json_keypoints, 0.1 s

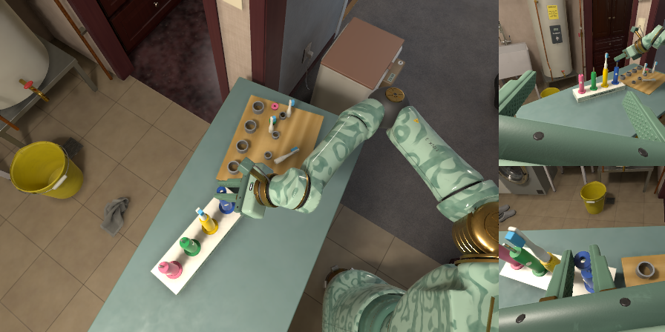R 596 -302 1054, 80 -10 -59, -12 -99 0, 21. L 427 233 1208, 60 -79 -7, -78 -57 -28, 110. Base. Camera 487 -94 1781, 7 -35 -93, -99 -11 -3
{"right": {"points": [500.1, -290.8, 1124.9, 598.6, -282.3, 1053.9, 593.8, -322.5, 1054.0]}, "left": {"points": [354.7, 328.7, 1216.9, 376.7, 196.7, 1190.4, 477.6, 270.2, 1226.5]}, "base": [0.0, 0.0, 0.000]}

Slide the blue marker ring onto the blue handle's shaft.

{"right": {"points": [500.8, -291.4, 1121.8, 597.9, -292.4, 1050.5, 595.5, -312.5, 1050.4]}, "left": {"points": [354.7, 328.7, 1216.8, 376.7, 196.6, 1190.4, 477.6, 270.2, 1226.5]}, "base": [-0.1, 0.0, 0.000]}
